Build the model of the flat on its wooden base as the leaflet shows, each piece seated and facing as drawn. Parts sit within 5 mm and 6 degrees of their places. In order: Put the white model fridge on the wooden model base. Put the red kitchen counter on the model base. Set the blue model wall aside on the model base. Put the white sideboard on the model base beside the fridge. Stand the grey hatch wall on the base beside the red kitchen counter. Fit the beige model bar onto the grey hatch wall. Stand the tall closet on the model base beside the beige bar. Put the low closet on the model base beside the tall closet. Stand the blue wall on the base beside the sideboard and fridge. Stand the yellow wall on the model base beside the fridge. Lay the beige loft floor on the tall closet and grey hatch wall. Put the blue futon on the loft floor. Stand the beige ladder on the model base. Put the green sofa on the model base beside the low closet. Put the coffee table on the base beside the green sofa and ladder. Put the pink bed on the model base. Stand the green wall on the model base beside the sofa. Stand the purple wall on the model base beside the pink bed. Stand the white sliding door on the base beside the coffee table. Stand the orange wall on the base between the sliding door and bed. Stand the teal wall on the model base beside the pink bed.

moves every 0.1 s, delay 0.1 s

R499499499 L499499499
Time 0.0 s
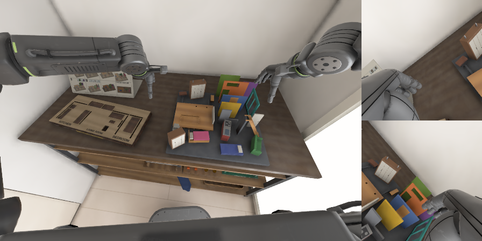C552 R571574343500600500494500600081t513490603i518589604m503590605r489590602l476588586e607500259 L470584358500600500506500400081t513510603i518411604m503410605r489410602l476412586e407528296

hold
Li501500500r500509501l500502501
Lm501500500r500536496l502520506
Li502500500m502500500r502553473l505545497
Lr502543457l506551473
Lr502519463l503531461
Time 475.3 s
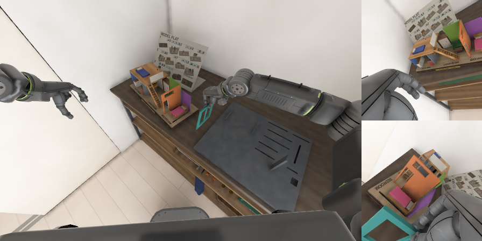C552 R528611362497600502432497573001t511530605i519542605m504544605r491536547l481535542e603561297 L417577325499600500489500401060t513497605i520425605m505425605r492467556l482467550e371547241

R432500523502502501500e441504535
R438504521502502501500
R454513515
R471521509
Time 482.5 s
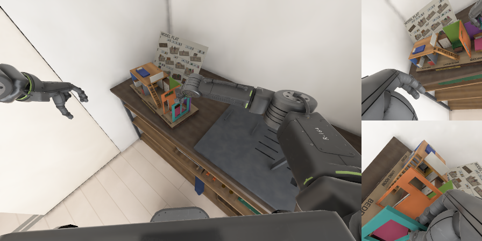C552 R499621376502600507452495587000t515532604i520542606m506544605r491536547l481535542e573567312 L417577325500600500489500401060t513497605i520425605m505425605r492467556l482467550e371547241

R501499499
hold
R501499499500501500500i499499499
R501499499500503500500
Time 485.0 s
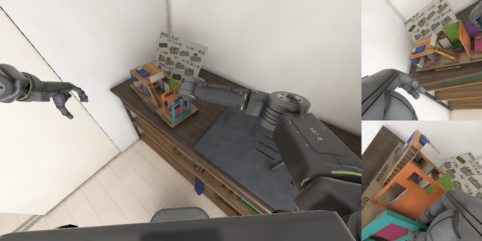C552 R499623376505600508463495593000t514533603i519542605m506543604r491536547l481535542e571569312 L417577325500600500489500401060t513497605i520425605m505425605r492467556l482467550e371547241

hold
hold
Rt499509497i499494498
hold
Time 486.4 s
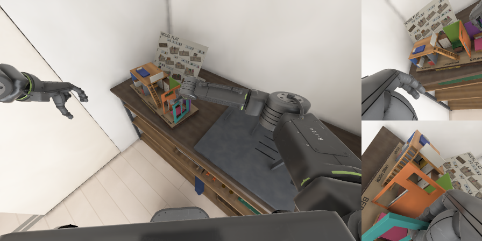C552 R499622376505600507463495593000t515534603i520541605m505542604r491536547l481535542e571569312 L417577325500600500489500401060t513497605i520425605m505425605r492467556l482467550e371547241

R501464499
R501444499e505473504
R501433498e504466505
R501426498e504461504
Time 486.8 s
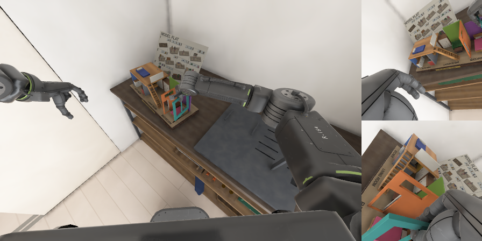C552 R499614376505600508463495593000t515534603i520541605m505542604r491536547l481535542e572565313 L417577325500600500489500401060t513497605i520425605m505425605r492467556l482467550e371547241

R504426499500501500500
R519438503500505501500
R537456507500509501500
R554481510499514501500
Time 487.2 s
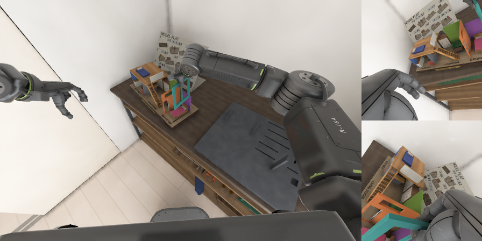C552 R501592376505600508464494593000t515534603i520541605m505542604r491536547l481535542e574554314 L417577325500600500489500401060t513497605i520425605m505425605r492467556l482467550e371547241

R565502513499517501500
R569518513499518502500e532507487
R570525514499518502500
R570529514499518501500
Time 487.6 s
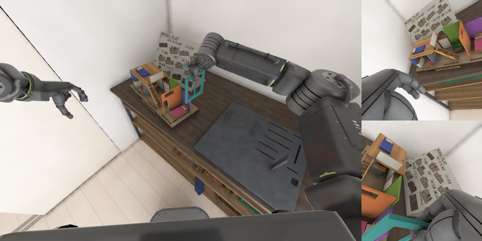C552 R518589380504600506479495598000t515534603i520541605m505542604r491536547l481535542e583553310 L417576325500600500489500401060t513497605i520425605m505425605r492467556l482467550e371547241

R570531514499518501500
R570532514499518501500
R570532514500519501500
R569532513500519501500e518511486
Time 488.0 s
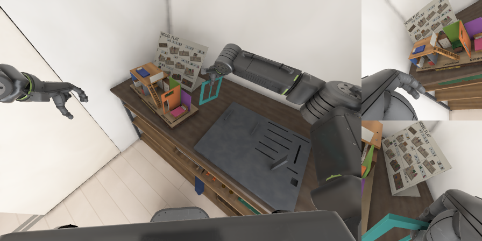C552 R539599385504600504499496600000t515534603i520541605m505542604r491536547l481535542e592557305 L417577325500600500489500401060t513497605i520425605m505425605r492467556l482467550e371547241

R569532513500518501500e515509488
R568532513499518501500
R565531513499517502500
R554530510500514501500
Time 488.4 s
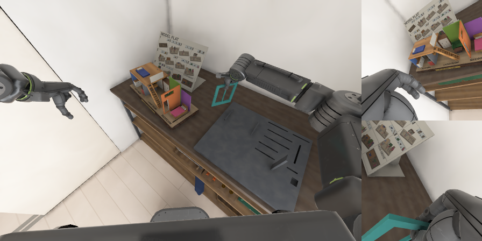C552 R560609389503600503518497598000t515534603i520541605m505542604r491536547l481535542e597560302 L417577325500600500489500401060t513497605i520425605m505425605r492467556l482467550e371547241

R540529507500510501500
R523521503500506500500
hold
hold
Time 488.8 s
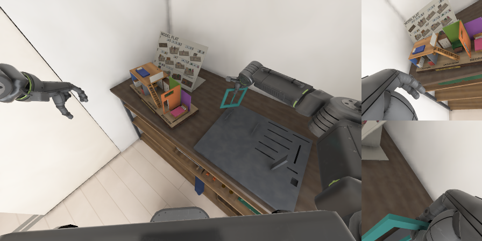C552 R574618392502600501531498595000t515534603i520541605m505542604r491536547l481535542e598564300 L417577325500600500489500401060t513497605i520425605m505425605r492467556l482467550e370547241

hold
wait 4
R499499499
hold
hold
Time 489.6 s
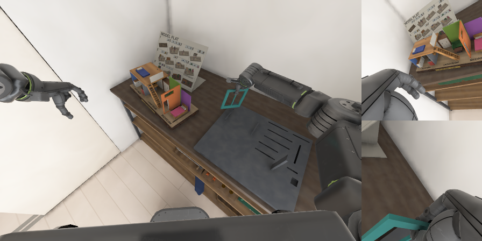C552 R575619392502600501532498595000t515534603i520541605m505542604r491536547l481535542e597564300 L417577325500600500489500401060t513497605i520425605m505425605r492467556l482467550e371547241

hold
hold
B501501497
B503506489
B506513477
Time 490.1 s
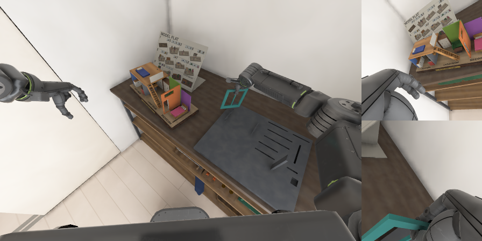C552 R575619393502600501532498595000t515534603i520541605m505542604r491536547l481535542e597564301 L417577325500600500489500401060t513497605i520425605m505425605r492467556l482467550e370547241

B509519465
B512524454
B515530444
B517534436
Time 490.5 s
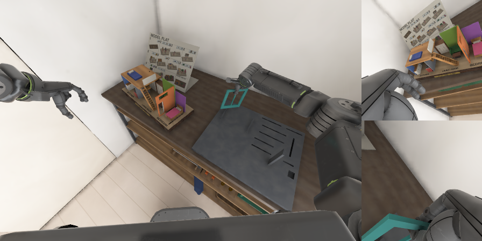C552 R575619393502600501532498595000t515534603i520541605m505542604r491536547l481535542e597564301 L416577325499600500489500401060t513497605i520425605m505425605r492467556l482467550e370547242

B519537429
B521540424
B522542421
B522542421
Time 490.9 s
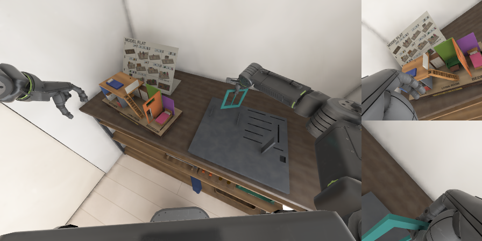C552 R575619393502600501532498595000t515534603i520541605m505542604r491536547l481535542e597564301 L417577325500600500489500401060t513497605i520425605m505425605r492467556l482467550e370547242

B522541422
B521540424
B520537429
B518533436
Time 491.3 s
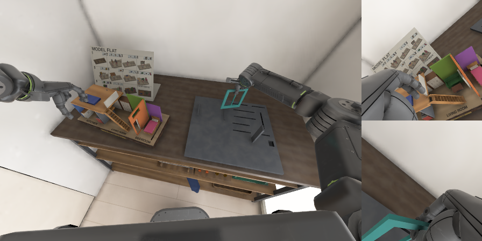C552 R575619393502600501532498595000t515534603i520541605m505542604r491536547l481535542e598564301 L417577325500600500489500401060t513497605i520425605m505425605r492467556l482467550e371547241

B515529445
B512524455
B508518466
B505512478
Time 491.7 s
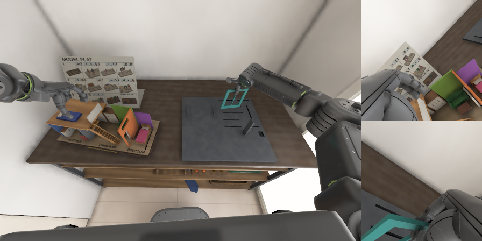C552 R575619392502600501532498595000t515534603i520541605m505542604r491536547l481535542e598564300 L417577325500600500489500401060t513497605i520425605m505425605r492467556l482467550e371547241

hold
hold
hold
hold
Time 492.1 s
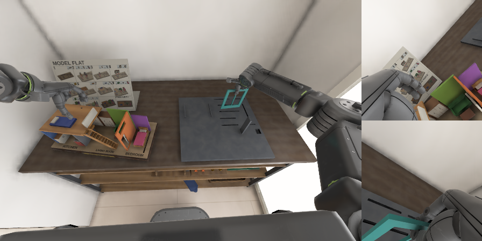C552 R575619392502600501532498595000t515534603i520541605m505542604r491536547l481535542e598564300 L417577325500600500489500401060t513497605i520425605m505425605r492467556l482467550e371547241

hold
hold
R501500497502504500500
R503502496504508500500
